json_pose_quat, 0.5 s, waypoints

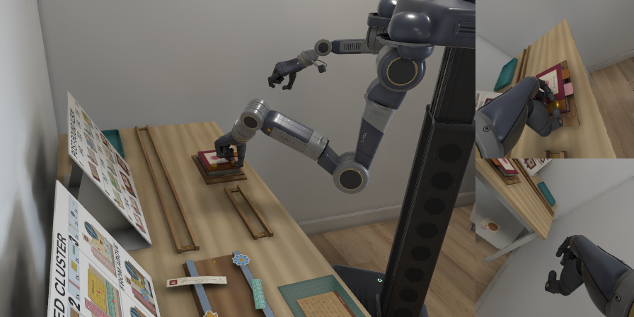R 436 -396 141, 33 -17 -93, 83 53 20, 20, tips 16 23 106, 17 72 107, 6 44 74, -10 40 66, -21 39 59. L 495 112 35, 0 1 -100, -76 65 1, 8, tips 18 -31 107, 18 -63 107, 7 -45 64, -10 -41 57, -22 -41 51. Base. Camera 235 1258 639, 19 -88 -44, -97 -23 4
{"right": {"position": [0.436, -0.396, 0.141], "rotation": [0.190, 0.487, 0.853, 0.009], "gripper": 0.020, "thumb": [0.016, 0.023, 0.106], "index": [0.017, 0.072, 0.107], "middle": [0.006, 0.044, 0.074], "ring": [-0.010, 0.040, 0.066], "little": [-0.021, 0.039, 0.059]}, "left": {"position": [0.495, 0.112, 0.035], "rotation": [0.001, -0.418, 0.909, 0.004], "gripper": 0.008, "thumb": [0.018, -0.031, 0.107], "index": [0.018, -0.063, 0.107], "middle": [0.007, -0.045, 0.064], "ring": [-0.010, -0.041, 0.057], "little": [-0.022, -0.041, 0.051]}, "base": [0.000, 0.000, 0.000]}

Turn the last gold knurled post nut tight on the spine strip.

{"right": {"position": [0.437, -0.396, 0.141], "gripper": 0.019, "index": [0.016, 0.072, 0.107], "little": [-0.021, 0.039, 0.060]}, "left": {"position": [0.496, 0.110, 0.033], "rotation": [0.000, -0.018, 1.000, 0.001], "gripper": 0.000, "thumb": [0.018, -0.041, 0.102], "index": [0.019, -0.054, 0.104], "middle": [0.007, -0.045, 0.062], "ring": [-0.010, -0.042, 0.056], "little": [-0.021, -0.041, 0.052]}}
